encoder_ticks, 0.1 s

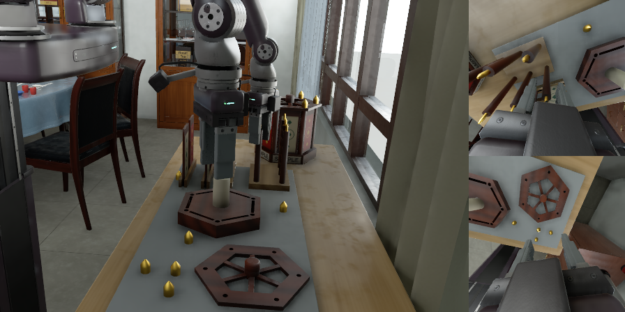R joints 14 41 13 106 0 19 -40, 432 -281 234, 1 0 -100, 44 -90 0, 58. L joints -2 53 28 73 0 26 -27, 499 169 150, 0 0 -100, -49 -87 0, 40. Torso joints 952. Base. Camera 497 -927 471, -5 94 -32, 100 7 4
2208,2516,2192,3255,2053,2269,1588,58,2021,2645,2370,2882,2053,2341,1735,40,952,0,0,2048

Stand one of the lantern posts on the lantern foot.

2208,2516,2192,3255,2053,2270,1589,58,2021,2643,2373,2885,2050,2335,1738,12,952,0,0,2048
